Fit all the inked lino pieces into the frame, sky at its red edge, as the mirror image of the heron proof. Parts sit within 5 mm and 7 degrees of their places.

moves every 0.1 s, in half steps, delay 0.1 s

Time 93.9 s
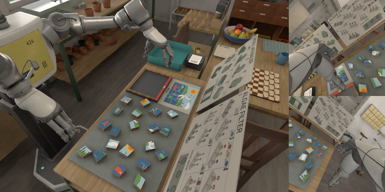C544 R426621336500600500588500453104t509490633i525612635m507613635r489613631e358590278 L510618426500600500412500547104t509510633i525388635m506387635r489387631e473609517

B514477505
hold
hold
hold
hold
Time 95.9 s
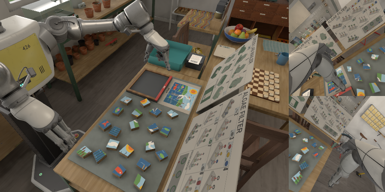C544 R428621331500600500589500454104t509490633i525612635m507613635r489613631e359590271 L511618422500600500411500546073t509510633i517388634m506453586r489456574e472609511

Lt500498501i499503501m500500495r500500498
L494504498500502500500t501494501i500507501m500500496
L490512494500506500500t501491501i500510501
L482528484497512500500t501490500i500510500
L472544474496520502500i500510500
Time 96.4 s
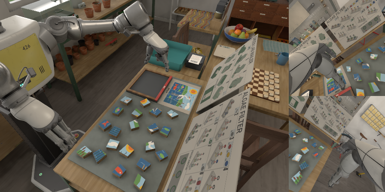C544 R428621331500600500589500454104t509490633i525612635m507613635r489613631e359590271 L510620421500600500413500548063t510504634i516397636m507453581r489456572e472609511

L463562463495526503500i500510497
L457572458495530503500t500498498i500511493
L454578455493532505500t501495499i500511490
L454582455495534506500t502491497i500504495
L455582454495534506500t502490493i500503496
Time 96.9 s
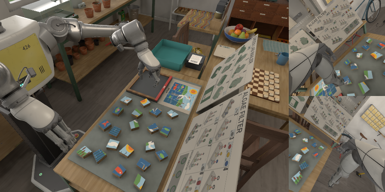C544 R428621331500600500589500454104t509490633i525612635m507613635r489613631e359590271 L499640409495600496430499571043t512493633i516415627m507453581r489456572e470624510

L455580454493534505500t502491492
L455580454495534506500t501496495
L455580454495534506500t501496497
L455580454495534506500t500496501i501505499m500500499r500500499
L452582454495534506500t500500499i500500499
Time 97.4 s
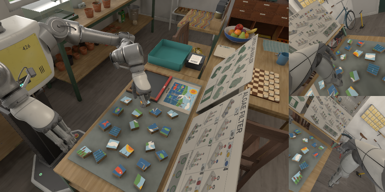C544 R428621331500600500589500454104t509490633i525612635m507613635r489613631e359590271 L488661397488599495455500589032t514483625i516417625m507453580r489456572e467638505

L454580453496534507500t500499500i500501500
L455580454496532507500t500500498i499497501
L455580454498532506500m500500501r500500501
L455580454498534506500i500499500
L456572452498534506500t500500499
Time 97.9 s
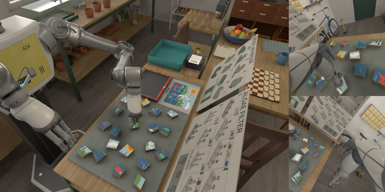C544 R428621331500600500589500454104t509490633i525612635m507613635r489613631e359590271 L477681386482598497480499598031t514482624i516416625m507453580r489456571e465647498

L456558452499534507500
L454542453499534507500
L454526453499532507500
L460512458500528506500
L468502467500524506500
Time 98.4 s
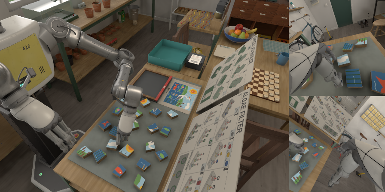C544 R428621330500600500589500454104t509490633i525612635m507613635r489613631e359590271 L465693372475597504513499599032t514483623i516416625m507453581r489456572e466652481

L475498476499518504500
L483498486499512502500
L491498492500506500500
hold
hold
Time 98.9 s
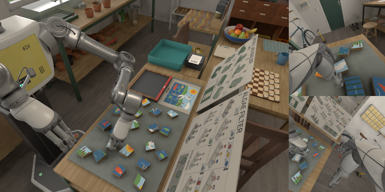C544 R428621330500600500589500454104t509490633i525612635m507613635r489613631e359590271 L461693368474596507523500597032t514483623i516416625m507453581r489456572e467651475

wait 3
L497496503
hold
hold
L497500503
L493506502
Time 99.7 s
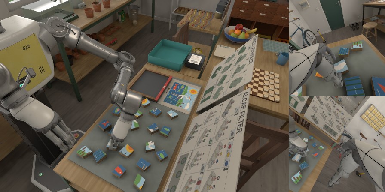C544 R428621330500600500589500454104t509490633i525612635m507613635r489613631e359590271 L461693369474596506523500597032t514483623i516416625m507453581r489456572e467651476

L489512501
L484518500
L484520500
L490522499
L494522500
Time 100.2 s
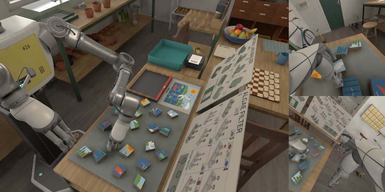C544 R428621330500600500589500454104t509490633i525612635m507613635r489613631e359590271 L458698368474596506523500597032t514483623i516416625m507453581r489456572e465654475

L499514502
hold
L500504503499500502500
hold
hold
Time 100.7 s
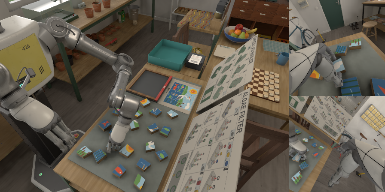C544 R427621330500600500589500454104t509490633i525612635m507613635r489613631e359590271 L458699368473596507523499597031t514482623i516416625m507453581r489456572e465655475

Lt500502501
hold
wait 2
Lt500502501
hold
hold
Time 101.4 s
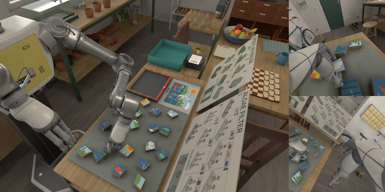C544 R427621330500600500589500454104t509490633i525612635m507613635r489613631e359590271 L458699368473596507523499597031t514482624i516416625m507453581r489456572e465655475

hold
hold
hold
hold
Lt500502500
hold
hold
hold
hold
Lt500501500
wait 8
Lt500500499
Lt500500499
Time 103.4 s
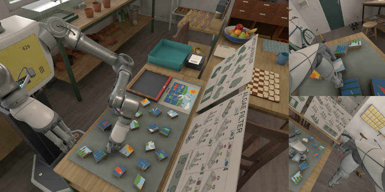C544 R428621330500600500589500454104t509490633i525612635m507613635r489613631e359590271 L458699368473596507523500597032t514483623i516416625m507453581r489456572e465655475

Lt500497499i500503499
Lt501493500i501507499
Lt502490500i501510499
Lt501490500i501510500
Lt499500500i500503499m500500499r500500499
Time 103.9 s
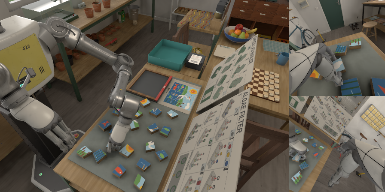C544 R428621330500600500589500454104t509490633i525612635m507613635r489613631e359590271 L458700368473596507523500597025t515478623i517421624m507453581r489456572e465655475

Lt500496499i501507497m500500497r500500497
Lt500491498i502512495m500500496
Lt500489498r500500497
Lt501487497i502513496m500500497r500500497
Lt501487497m500500497r500500497
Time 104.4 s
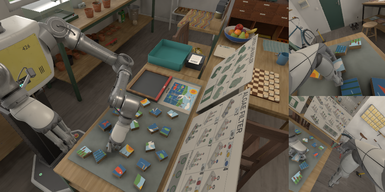C544 R428621330500600500589500454104t509490633i525612635m507613635r489613631e359590271 L458700368473596506523500597025t515479623i517423623m507453577r489456568e465655475

L497498503t501487497m500500497r500500497
L499494502t501488498m500500497r500499497
L499480502t501488498m500500497r500499497
L499460502t501488498m500500497r500499497
L502450507500502500500t501487498i502512497m500500497r500499497
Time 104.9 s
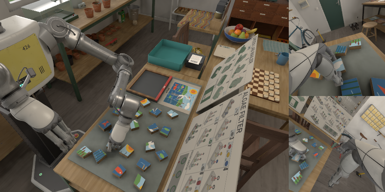C544 R428621330500600500589500454104t509490633i525612635m507613635r489613631e359590271 L458698368473596506523500597025t515479622i517423623m507453573r489455564e465654475

L507452516500506500500t501487497m500500497
L517460533500512500500t501487497m500499497r500499498
L530472554500520500500t501488497r500499499
L541484575500528500500t501488497
L550492590500534500500t501488498
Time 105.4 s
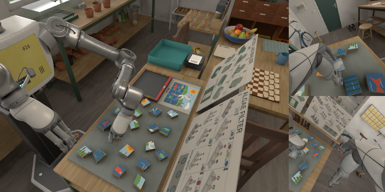C544 R428621330500600500589500454104t509490633i525612635m507613635r489613631e359590271 L463688376474596509533500594025t515478622i517422624m507452568r489454560e470646482

L553498595502538501500t501488498
L556500598502540501500t501488498
L556500598502540501500t501488498
L555498599501540498500t501488498
L553498598501538498500t501488498
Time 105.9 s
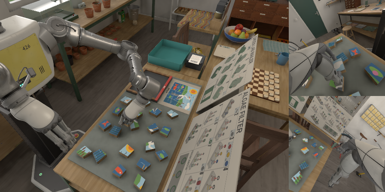C544 R428621331500600500589500454104t509490633i525612635m507613635r489613631e359590271 L477687401479596516562501578025t515478622i517422624m507452568r489454560e472638491

L555498599503538500500t501488497
L553498598503538500500t501488497
L555498596503540500500t501488497
L553500598502540501500t501488498e512466505
L553500598500540500500e518446507
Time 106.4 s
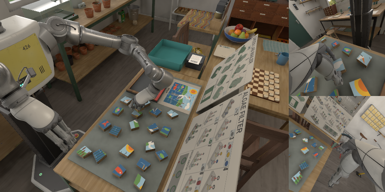C544 R428621331500600500589500454104t509490633i525612635m507613635r489613631e359590271 L490687424485596522583500556025t515478622i517422624m507452568r489454560e472633495

L553498598501538498500e522430505
L555498599501538498500e519434503
L555498599501538498500e516438500
L554498601501540498500e514444496
L553496598501540498500e512448492
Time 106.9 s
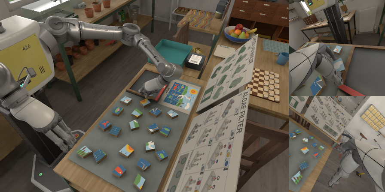C544 R428621331500600500589500454104t509490633i525612635m507613635r489613631e359591271 L506687451494597525598500522025t515478622i517422624m507452568r489454560e477614499

L553496598503538500500e509454489
L554498601503538500500e508468491
L554498601501538498500e504488498
L554498601501540498500e500500503
L554498601501540498500e495502506
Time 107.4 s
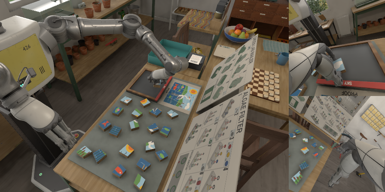C544 R428621331500600500589500454104t509490633i525612635m507613635r489613631e359591271 L521687476502597525599501488025t515478622i517422624m507452568r489454560e477607500

L548498591503536497500e500506503
L540500576503530497500e499504502
L529500556503522497500
L517498536501516498500
L507502519
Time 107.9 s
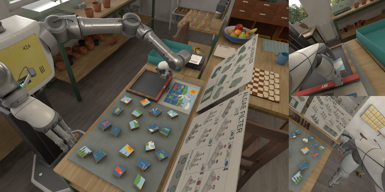C544 R428621331500600500589500454104t509490633i525612635m507613635r489613631e359590271 L532687496509597523593500463025t515478622i517422624m507452568r489454560e476607503

L502504507501504498500
L499504502
hold
hold
hold
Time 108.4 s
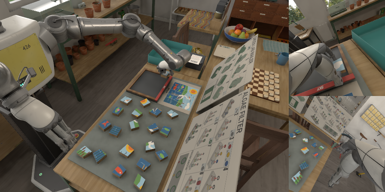C544 R428621331500600500589500454104t509490633i525612635m507613635r489613631e359590271 L533688497510597523592500460025t515478622i517422624m507452568r489454560e476608502

hold
hold
L494496498
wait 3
L497500500500498500500
L497504500503496500500
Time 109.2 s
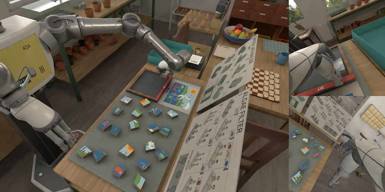C544 R428621331500600500589500454104t509490633i525612635m507613635r489613631e359590271 L533688497510597524592500460025t515478622i517422624m507452568r489454560e476608503

L497508500503496500500
L498510499
L497508500
L496508499
L497508500
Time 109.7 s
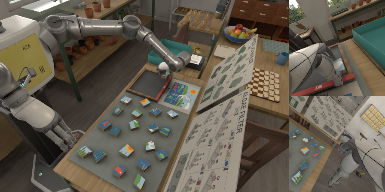C544 R428621331500600500589500454104t509490633i525612635m507613635r489613631e359590271 L533691497510596525593501462025t515478622i517422624m507452568r489454560e477610501

L497508500
L498508499
L500510500
L500510500
L499508502
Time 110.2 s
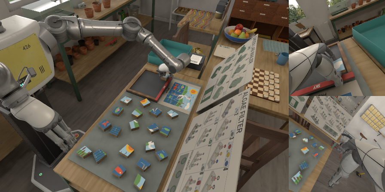C544 R428621331500600500589500454104t509490633i525612635m507613635r489613631e359590271 L533694497510596525593500462025t515478622i517422624m507452568r489454560e477612500

L499508502
L500508500
L500506500
hold
hold
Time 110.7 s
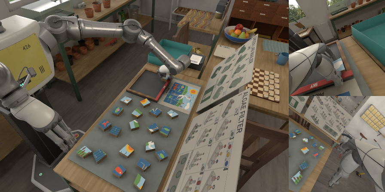C544 R428621331500600500589500454104t509490633i525612635m507613635r489613631e359590271 L534697498510596525593501462025t515478622i517422624m507452568r489454560e477614498

Lt501490499i501511497
Lt501496500i501505499
Lt500501500i501500500
Li500499500
Lt500501500
Li499499500
Lt500502501i500498500
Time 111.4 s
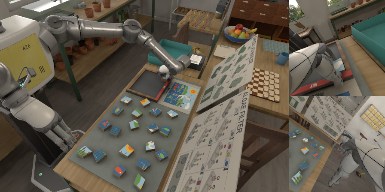C544 R428621331500600500589500454104t509490633i525612635m507613635r489613631e359590271 L534697498510596525593500462029t515481622i517420624m507452568r489454560e477614498

Lt500503501i500497499
Li500498500
Lt500501500i500498500m500501505r500502504
L496496499t500499499m500502508r500503507
L496480499m500502508r500503507
L496460499i499500500m500500507r500501506
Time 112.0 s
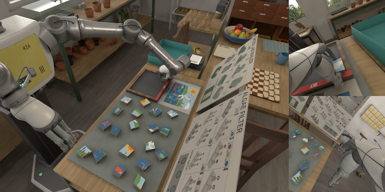C544 R428621331500600500589500454104t509490633i525612635m507613635r489613631e359590271 L534696497510596525593501462030t514482622i517417624m507454575r489457566e477613498

L494456498501496498500m500499505r500500504
L491468495500492500500r500500503
L488482490500484500500
L485492484500474500500r500500501
L481498479500468500500
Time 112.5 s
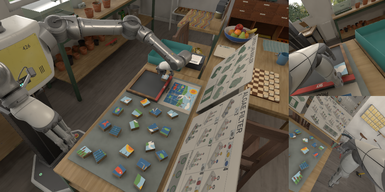C544 R428621331500600500589500454104t509490633i525612635m507613635r489613631e359590271 L532689496508596526595500470030t514482622i516417624m507453580r489457571e477610501

L481498476500464500500
L482496474500460500500
L484496476500460500500e508506475
L484498476500460500500e508506478
L482498474500460500500e505504485
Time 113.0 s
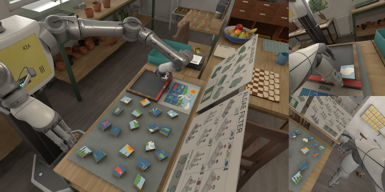C544 R428621331500600500589500454104t509490633i525612635m507613635r489613631e359590271 L528689489498596528600500507030t514482622i516417624m507453580r489457571e478611497

L481498476499460502500
L483496477497460500500
L484498476498460499500
L484498476500460500500
L485498477500460500500
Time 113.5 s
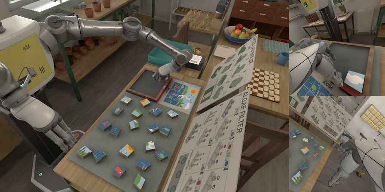C544 R428621331500600500589500454104t509490633i525612635m507613635r489613631e359590271 L524689483488596525591500542030t514482622i516417624m507453580r489457571e477611499

L485496477500460500500
L485496477498460499500
L487498476498462499500
L488498477498462499500e492490519
L487498476497460500500
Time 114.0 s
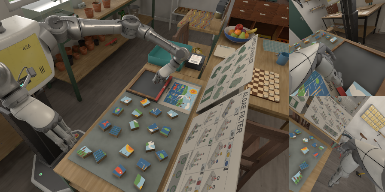C544 R428621331500600500589500454104t509490633i525612635m507613635r489613631e359590271 L521689476481596520571500571030t514482622i516417624m507453580r489457571e475610506

L488496477497460500500
L488498477500460500500
L491496477500460500500
L491496477498460499500
L491498477498460499500
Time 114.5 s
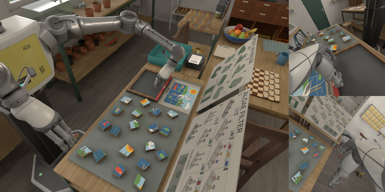C544 R428621331500600500589500454104t509490633i525612635m507613635r489613631e359590271 L519689470475596511541500591030t514482622i516417624m507453580r489457571e471607514

L491498477498460499500
L491498477498460499500e486482525
L493498478498460499500
L494496476500462500500
L494498476500462500500
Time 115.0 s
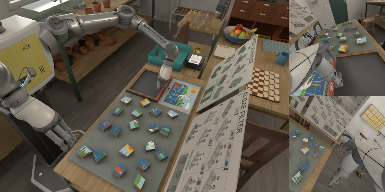C544 R428621331500600500589500454104t509490633i525612635m507613635r489613631e359590271 L517689464473596503510500600030t514482622i516417624m507453580r489457571e467603521

L495498475498460499500
L497498476498460499500
L497496476498460499500
L497496476498460499500
L498498475500460497500
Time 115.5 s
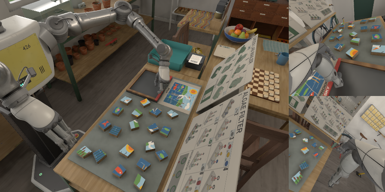C544 R428621331500600500589500454104t509490633i525612635m507613635r489613631e359590271 L517689457473596493474500597030t514482622i516417624m507453580r489457571e463599527

L498498475500460497500e497472503
L498498475500460500500
L502498476500460500500
L502498476501464498500
L503498479500466497500
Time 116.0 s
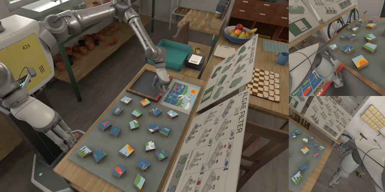C544 R428621331500600500589500454104t509490633i525612635m507613635r489613631e359590271 L518689450478596484440499580030t514482622i516417624m507453580r489457571e462590527

L503496481500470497500
L500496484498476499500
L496498483499480502500
L496500486500480500500
L502500486498476499500
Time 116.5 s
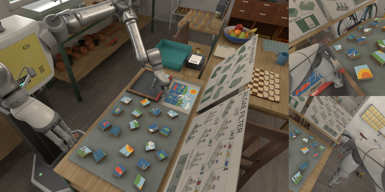C544 R428621331500600500589500454104t509490633i525612635m507613635r489613631e359590271 L519689446482596480424499565030t514482622i516417624m507453580r489457571e461591528

L504498483498470499500
L505498478498462499500
L506498474498460499500e500552500
L509498474498460499500e504548493
L511496472498460499500e510542485
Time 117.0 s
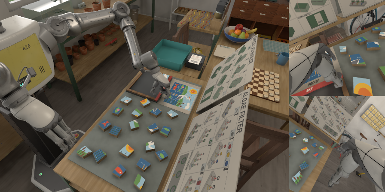C544 R428621331500600500589500454104t509490633i525612635m507613635r489613631e359591271 L521689441489596475409500541030t514482622i516417624m507453580r489457571e459602532

L508496472500460500500
L506500474501460498500
L509496474501460498500
L508500472500460500500
L509498471500460500500
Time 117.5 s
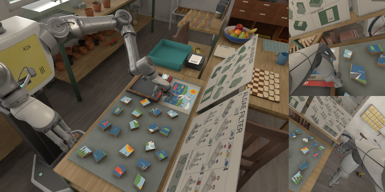C544 R428621331500600500589500454104t509490633i525612635m507613635r489613631e359591271 L524689433499596472400500503030t514482622i516417624m507453580r489457571e463614525

L511498472501460498500
L512498471501462498500
L511504472500462500500
L512508471500460500500
L512510471501460498500e524534431
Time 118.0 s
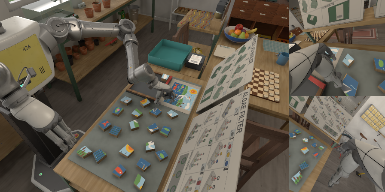C544 R428621331500600500589500454104t509490633i525612635m507613635r489613631e359591271 L528690426509596473405500467030t514482622i516417624m507453580r489457571e468623513

L512512471501460498500e523532430
L513512472501460498500e520532427
L512510473500462500500
L512502476500468500500
L513500482502476501500
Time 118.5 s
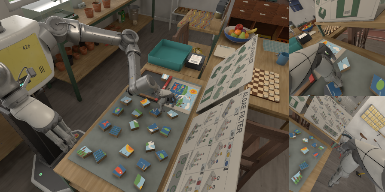C544 R428621331500600500589500454104t509490633i525612635m507613635r489613631e359590271 L533693419517596478422500438030t514482622i516417624m507453580r489457571e473631497

L510498488503484500500
L505498494501490498500
hold
hold
hold
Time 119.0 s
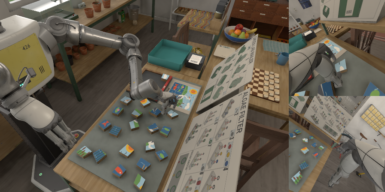C544 R428621331500600500589500454104t509490633i525612635m507613635r489613631e359590271 L534693417519596480427500431030t514482622i516417624m507453580r489457571e474632492

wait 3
L499498502
hold
hold
L504506498t500499500i500501500
L511514496499500502500t500498500i500502500
L515518495t500494500i501506499m500500499r500500499
L514520493t500499500i500501500m500500501r500500501
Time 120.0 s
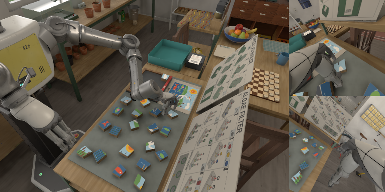C544 R428621331500600500589500454104t509490633i525612635m507613635r489613631e359590271 L536695417518596480427500431029t515481622i516418624m507453580r489457571e474633490

L508522496
L500520500m500500501r500500501
L497512503i500499500
hold
hold
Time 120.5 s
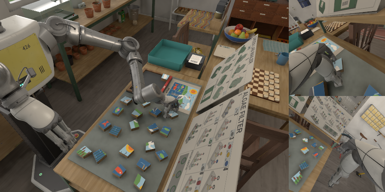C544 R428621331500600500589500454104t509490633i525612635m507613635r489613631e359590271 L538700416518596480427500432028t515480622i516419624m507453581r489457572e473636489

hold
Lt500497500i500504500
Lt501493500i501507500
Lt501490500i501510500
Lt502489500i501511500
Lt500499499i501503498m500500499r500500499
